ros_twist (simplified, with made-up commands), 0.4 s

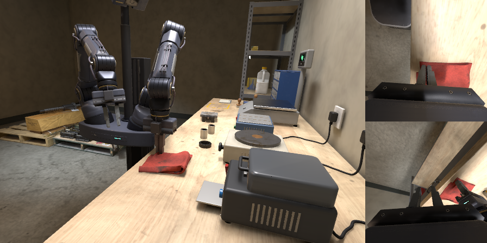R 417 217 103, 24 29 -93, -59 80 10, 25. L 392 391 17, 0 0 -100, -2 100 0, 3. Camera 1036 672 321, -92 -28 -27, -30 95 3

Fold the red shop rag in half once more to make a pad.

right_twist: {linear: {x: 0.000, y: 0.000, z: 0.000}, angular: {x: 0.00, y: 0.00, z: 0.00}}
right_gripper: {position: 0.025}
left_twist: {linear: {x: 0.028, y: 0.028, z: 0.081}, angular: {x: 0.00, y: 0.00, z: -0.31}}
left_gripper: {position: 0.005}
